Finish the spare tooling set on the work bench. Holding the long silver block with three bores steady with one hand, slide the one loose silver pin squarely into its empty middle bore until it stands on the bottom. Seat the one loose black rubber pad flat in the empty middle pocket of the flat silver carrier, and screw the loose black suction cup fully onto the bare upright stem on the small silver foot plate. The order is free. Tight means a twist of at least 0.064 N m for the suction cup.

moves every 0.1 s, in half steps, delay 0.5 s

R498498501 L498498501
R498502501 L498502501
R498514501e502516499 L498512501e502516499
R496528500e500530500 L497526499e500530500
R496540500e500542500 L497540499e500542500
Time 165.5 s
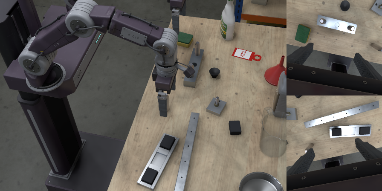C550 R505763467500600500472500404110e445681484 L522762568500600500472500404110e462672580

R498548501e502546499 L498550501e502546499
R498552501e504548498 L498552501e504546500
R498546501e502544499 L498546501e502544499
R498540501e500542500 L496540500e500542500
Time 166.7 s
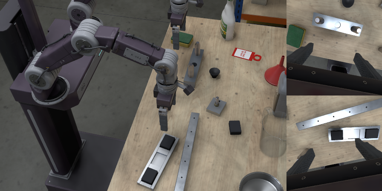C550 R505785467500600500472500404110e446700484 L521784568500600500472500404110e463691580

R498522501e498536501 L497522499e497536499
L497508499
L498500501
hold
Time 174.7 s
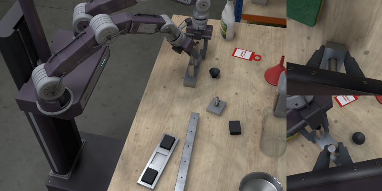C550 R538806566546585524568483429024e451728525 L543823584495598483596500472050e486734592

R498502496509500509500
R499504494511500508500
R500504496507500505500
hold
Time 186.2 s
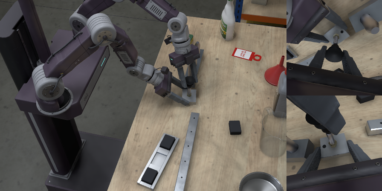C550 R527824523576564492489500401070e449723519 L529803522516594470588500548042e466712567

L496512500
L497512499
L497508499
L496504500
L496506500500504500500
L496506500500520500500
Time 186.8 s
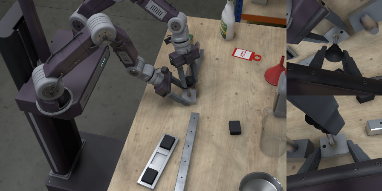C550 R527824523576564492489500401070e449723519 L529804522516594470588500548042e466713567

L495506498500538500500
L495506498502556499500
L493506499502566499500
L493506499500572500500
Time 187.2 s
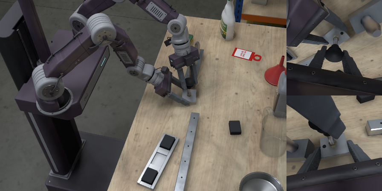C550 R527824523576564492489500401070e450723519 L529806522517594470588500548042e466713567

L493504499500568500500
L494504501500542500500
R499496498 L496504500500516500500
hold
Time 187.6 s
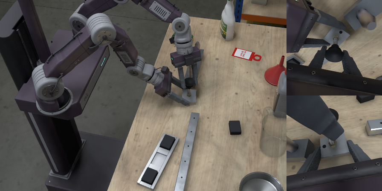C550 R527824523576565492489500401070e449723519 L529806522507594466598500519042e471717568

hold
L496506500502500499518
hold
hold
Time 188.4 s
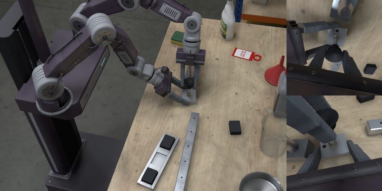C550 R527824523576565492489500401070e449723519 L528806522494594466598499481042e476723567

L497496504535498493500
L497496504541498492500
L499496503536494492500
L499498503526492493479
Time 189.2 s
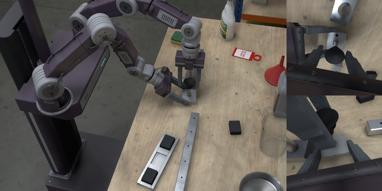C550 R527824523576564492489500401070e449723519 L528806523497599488598501481060e475726560

hold
hold
hold
L496500500
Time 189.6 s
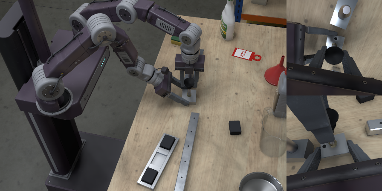C550 R527824523576564492489500401070e449723519 L529806523500600500599500486042e475730556

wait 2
L496500500500546500500
L496500500500590500500
L496500500500608500500
L496500500500610500500
L496500500500610500500
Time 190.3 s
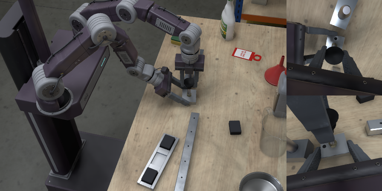C550 R527824523576564492489500401070e449723519 L529806523500600500599500485042e474729556

L496500500500610500500
L496500500501610502500
L496500500501610502500
L496500500500610500500
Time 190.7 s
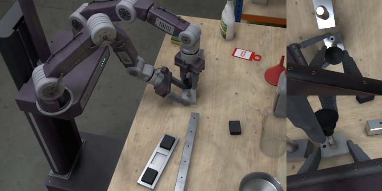C550 R527824523576564492489500401070e449723519 L529806523500600500572500431042e474729556

L496498500500610500500
L496498502500610500500
L496500502501610502500
L496500502501610502500
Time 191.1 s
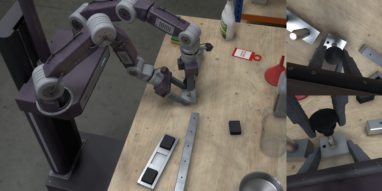C550 R527824523576564492489500401070e449723520 L529806523500600500490500401042e474729556

L496498502500610500500
L496498502500610500500
L496498502501610502500
L496498502501608502500
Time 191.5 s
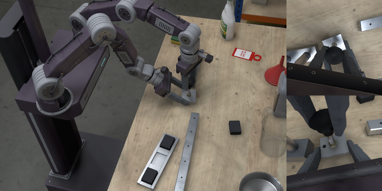C550 R527824523576564491489500401070e449723520 L529806523500600500421500438042e474729556

L496498502500608500500
L496498502500610500500
L496498502500610500500
L496498502500610500500
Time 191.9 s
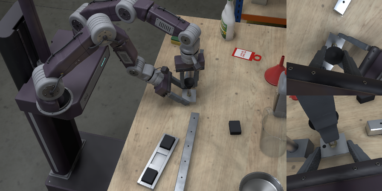C550 R527824523576564492489500401070e449723519 L528806523500600500401500515042e474729556

L496498502500610500500
L496498502500610500500
L496498502500602500514
L498498501500564500500
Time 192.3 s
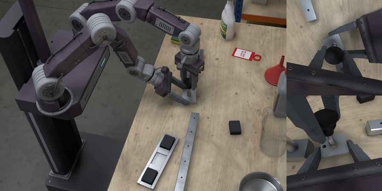C550 R527824523576565492489500401070e449723519 L528806523500600500442500581042e474729556

L498498501500524500500
hold
L497498499500492500500
L497498499500454500500
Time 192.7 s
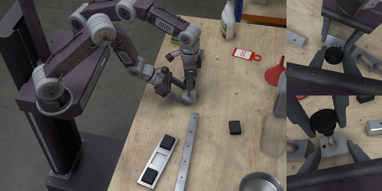C550 R527824523576564491489500401070e449723519 L528806523500600500516500599042e474729556

L496498500500412500500
L496498500500390500500
L498498501500388500500
L498498501500388500500
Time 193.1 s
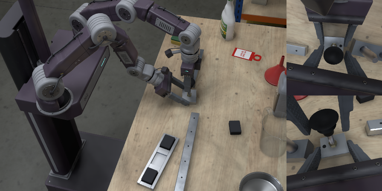C550 R528824523576564492489500401070e449723519 L528806523500600500525500597056e474729556

L498498501500388500500
L497498499500388500500
L497500499500388500500
L496500500500388500500
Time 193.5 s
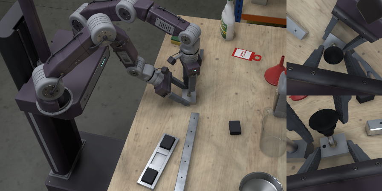C550 R527824523576564492489500401070e449723519 L528806523500600500465500594056e474729556

L496498500500386500500
L498496501500386500500
L498498501500388500500
L496500502500388500500
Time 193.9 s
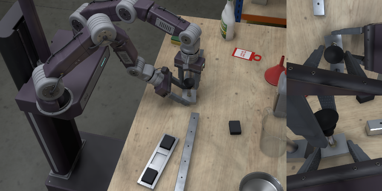C550 R527824523576564492489500401070e449723519 L529806523500600500404500528056e474729556

L496498500500388500500
L497496499500388500500
L497498499500388500500
L497500499500388500500
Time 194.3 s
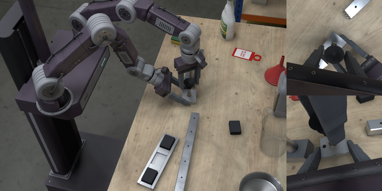C550 R527824523576564492489500401070e449723519 L529806523500600500415500448056e474729556

L496498502500388500500
L496498502499388498500
L498498501499388498500
L497498499500388500500
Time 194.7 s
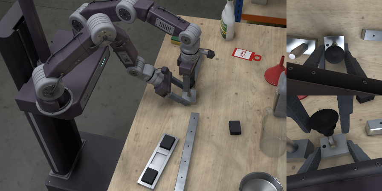C550 R527824523576564492489500401070e449723519 L528806523500600500480500402056e474729556

L497498499500388500500
L497498499500388500500
L497498499499394498500
L496498502499432498500
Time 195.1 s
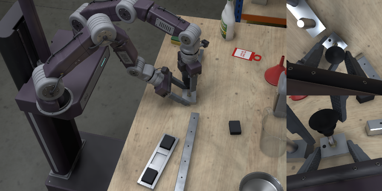C550 R527824523576564492489500401070e449723519 L528806523500600500559500419056e474729556

hold
L498498501500496500500
hold
hold
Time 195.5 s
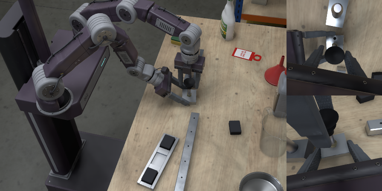C550 R528824523576564492489500401070e449723519 L528806523500600500599500486056e474729556

L497498499500502500483
hold
hold
hold
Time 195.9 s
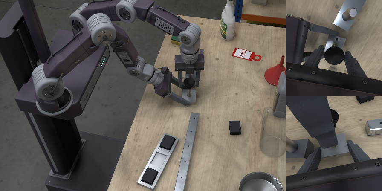C550 R527824523576564492489500401070e449723519 L528806523500600500600500498056e474729556

hold
hold
L496498500500542500500
L496498500500586500500
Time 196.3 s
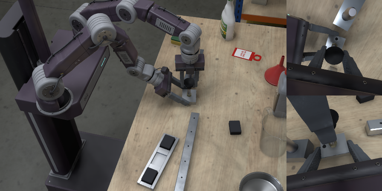C550 R527824523576564492489500401070e449723519 L528806523500600500600500497043e474729556

L496498500500606500500
L496498500500606500500
L496498500500606500500
L496498500501606502500
L496498500499606503500
L496498500498606501500
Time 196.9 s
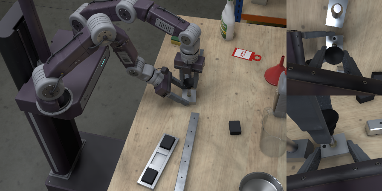C550 R527824523576564492489500401070e449723519 L528806523500600500586500450043e474729556

R500498500500500500500 L496498500500606500500
L496498500500606500500
L496498500501606502500
L496498500501606502500
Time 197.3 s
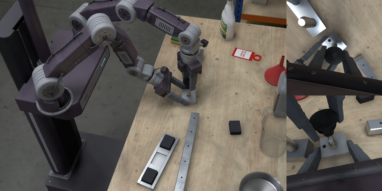C550 R527824523576564491489500401070e449723519 L529806523500600500526500403043e474729556

L496498500499606503500
L496498502498606501500
L496498502500606500500
L496498502500606500500
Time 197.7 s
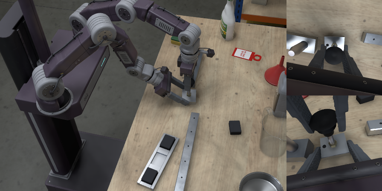C550 R527824523576564491489499401070e449723520 L529806523501600500451501413043e474729556

L496498502501606502500
L496498502501606502500
L496498502501606502500
L496498502500606500500
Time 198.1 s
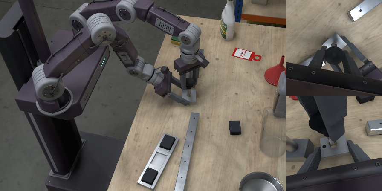C550 R527824523576564491489499401070e449723520 L529806523501600500407501464043e474729556

L496498502500606500500
L496498502501606502500
L496498502501606502500
L496498502500600500500
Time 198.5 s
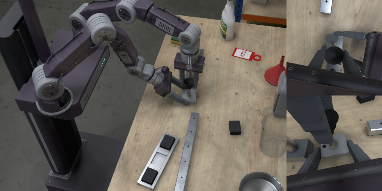C550 R527824523576565492489500401070e449723519 L529806523500600500412500548043e474729556

L496498502500566500500
hold
hold
hold
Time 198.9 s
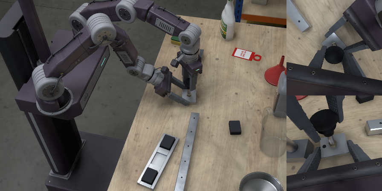C550 R527824523576564491488500401070e449723520 L528806523500600500462500592043e474729556

L496498500500530500500
L496498500500554500500
L496498502502542499500
L496498502502520499500
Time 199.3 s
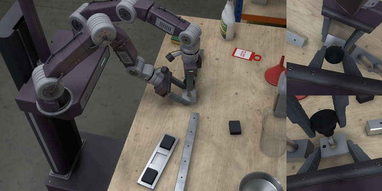C550 R527824523576564491489500401070e449723520 L529806523500600500499500600042e474729556

hold
hold
L498498501500502500516
hold
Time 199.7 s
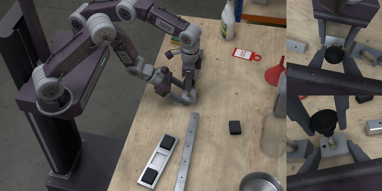C550 R527824523576564490488500401070e449723520 L528806523500600500522500598044e474729556

hold
hold
L496494502500500500500
L496474505500496500500
L494454510500486500500
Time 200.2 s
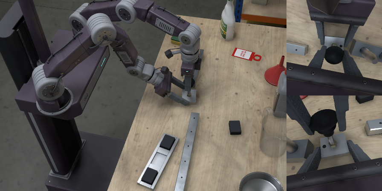C550 R527824523576564491488500401070e449723520 L528806523500600500525500597047e474729556

L489450531500454500500
L484460554500420500500
L481472567500400500500
R499494498 L481480571500396500500
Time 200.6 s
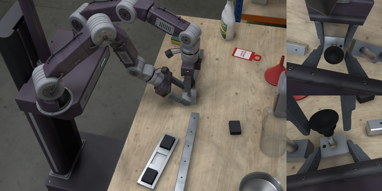C550 R528824523576564492489500401070e449723519 L528805523500600500525500597059e474728556

R513484491500506500500 L480484572501396502500
R533474480501516502500 L479484570501396502500
R560476463499530503500 L481486569503396501500
R584486453500540500500 L481486569503396501500
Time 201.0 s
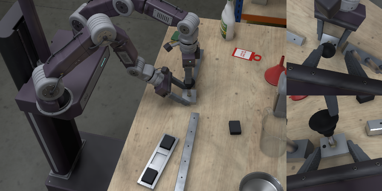C550 R528824523576564492489500401070e450723519 L526796531500600500484500599059e470718563

R592494451501542497500 L481486571501396502500
R585498452500540496500 L481486571501396502500
R561508465498530496500 L481486569501398502500
R534518479497518495500 L479486563503404501500
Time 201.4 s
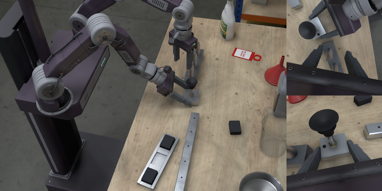C550 R533821520574566485481500402070e450724519 L522793546500600499420501559059e464710571

R515512490 L480488552503422501500
L486490537500444500500
L493494520500470500500
hold
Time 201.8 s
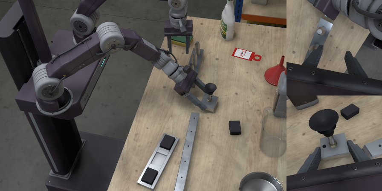C550 R550821511567566466455500411070e457735519 L520791559500600499400500497059e460705577

L497498499503498501500
hold
hold
hold
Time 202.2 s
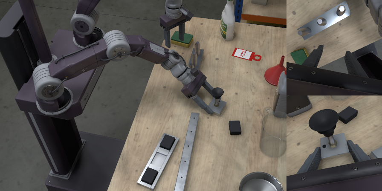C550 R555824508566564460448500414070e460743520 L516789571501600499420500440059e455702583

hold
hold
hold
hold
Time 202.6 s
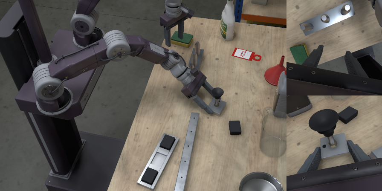C550 R555824508566564460448500414070e460743520 L516789572500600500422500438059e456702582

R497498499500500500522
hold
hold
L499498498
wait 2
R496484497
R496460497
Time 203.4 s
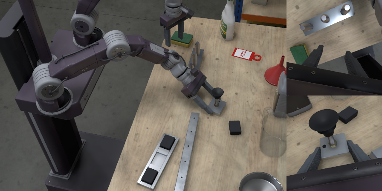C550 R555824508566564460448500414091e460743520 L516789571500600500421500438059e456702582

R497434499
R497416499
R497408499
R496406497
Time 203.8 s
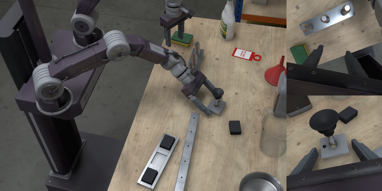C550 R555824508566564460448500414092e460742520 L516789571500600500421500438059e456702582

R498406496
R501408493501498502500
R513432477503490505500
R528474451503476510500
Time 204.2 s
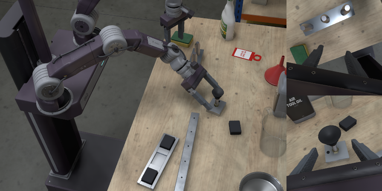C550 R555812508566564460448500414092e457735519 L516789571500600500421500438059e456702582

R540516431503466510486
R543546424503462510500 L498498496
R544560426503460505500
R544564426504460503500
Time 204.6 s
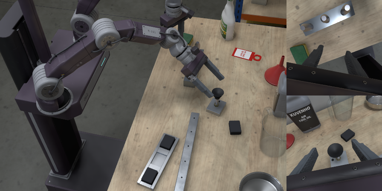C550 R555791508566565462450500413092e452725515 L516789571500600500421500438059e456702582

R540562431502464499500
R532558445501470497500
R520556462500480496500
R508554482501490497500
